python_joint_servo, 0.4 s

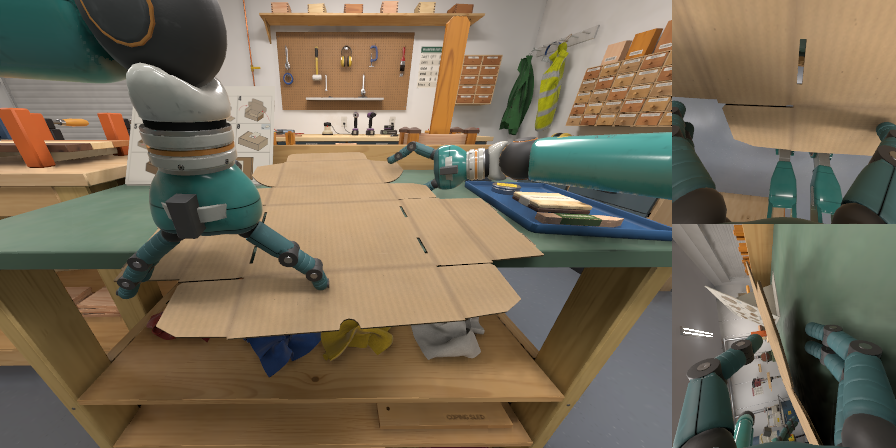R joints 69 40 -35 48 -45 48 -86, 728 -140 904, 49 84 -21, -11 -18 -98, 47, tips 0 -33 146, 12 31 147, -12 31 147. L joints 86 54 -72 124 -110 90 2, 401 120 837, 13 6 -99, 5 -100 -5, 126, tips 0 102 125, 12 -101 129, -12 -101 130. Torso joints 439. Base. Head 0 24. Camera 196 0 1011, 91 0 -41, 0 -100 0
right.servo_j([1.196, 0.707, -0.611, 0.830, -0.792, 0.843, -1.493])
right.gripper.move(0.047)
right.move_thumb(0.000, -0.033, 0.146)
right.move_index(0.012, 0.031, 0.147)
right.move_middle(-0.012, 0.031, 0.147)
left.servo_j([1.494, 0.937, -1.259, 2.167, -1.912, 1.572, 0.029])
left.gripper.move(0.126)
left.move_thumb(0.000, 0.102, 0.125)
left.move_index(0.012, -0.101, 0.129)
left.move_middle(-0.012, -0.101, 0.130)
torso.move(0.439)
base.move(0.000, 0.000, 0.000)
head.move(0.000, 0.419)

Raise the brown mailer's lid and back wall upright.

right.servo_j([1.218, 0.661, -0.642, 0.853, -0.821, 0.772, -1.457])
right.move_thumb(0.000, -0.033, 0.145)
right.move_index(0.012, 0.032, 0.146)
right.move_middle(-0.012, 0.031, 0.146)
left.servo_j([1.495, 0.933, -1.262, 2.163, -1.912, 1.577, 0.032])
left.move_index(0.012, -0.102, 0.129)
left.move_middle(-0.012, -0.102, 0.128)
head.move(0.000, 0.417)
